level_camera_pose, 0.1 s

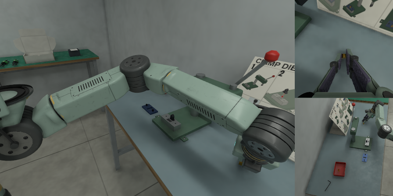R 293 381 320, 33 82 47, 82 0 -57, 11. Base. Camera 416, 0 47 88, 100 1 0
R573595330533582547582500443011 B500500500

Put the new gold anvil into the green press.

R573592330533582547582500443000
